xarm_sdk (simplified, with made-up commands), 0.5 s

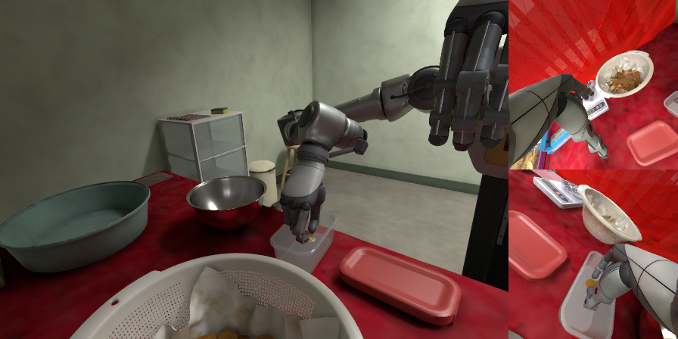R 510 -331 44, 0 0 -100, 99 15 0, 9, tips 17 33 122, 18 68 123, 7 48 69, -11 45 62. L 552 -110 296, 0 0 -100, -100 0 0, 104, tips 9 10 133, 25 -112 135, 6 -113 135, -11 -113 131. Camera 897 -69 360, -66 -67 -34, -69 72 -9
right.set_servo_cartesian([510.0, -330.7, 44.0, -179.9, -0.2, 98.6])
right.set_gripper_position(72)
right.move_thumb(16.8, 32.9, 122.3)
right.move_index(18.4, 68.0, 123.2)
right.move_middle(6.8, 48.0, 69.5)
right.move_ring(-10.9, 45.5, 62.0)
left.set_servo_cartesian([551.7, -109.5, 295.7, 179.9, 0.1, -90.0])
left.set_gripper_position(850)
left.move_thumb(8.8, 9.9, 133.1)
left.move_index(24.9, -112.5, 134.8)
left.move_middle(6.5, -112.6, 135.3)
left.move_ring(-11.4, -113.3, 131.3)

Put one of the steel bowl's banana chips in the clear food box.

right.set_servo_cartesian([509.3, -330.8, 11.0, -180.0, -0.2, 98.6])
right.set_gripper_position(0)
right.move_thumb(15.7, 37.9, 121.4)
right.move_index(18.5, 63.5, 121.6)
right.move_middle(6.8, 48.0, 69.4)
right.move_ring(-10.8, 44.7, 62.4)
left.set_servo_cartesian([551.9, -109.3, 295.6, 180.0, 0.0, -90.0])
